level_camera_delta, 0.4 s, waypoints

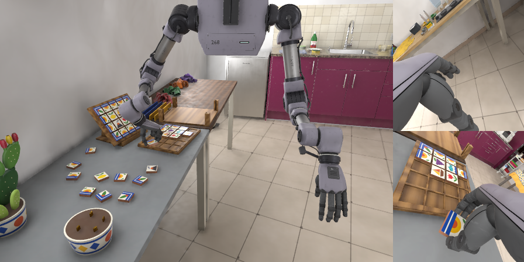R -235 597 1202, 0 100 0, 76 0 65, 43, tips 15 17 124, 23 76 125, 5 76 125, -12 43 56, -28 40 51. L 396 593 705, 0 100 0, 20 0 98, 96, tips 15 12 123, 26 -105 124, 5 -106 125, -16 -106 122, -40 -102 103. Base. Camera 676, -1 41 91, 100 2 0

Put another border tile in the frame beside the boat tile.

R485506618500463500485t501515498i499492499m500492498r500499500l500499500 L500500500500500500500 B500500500
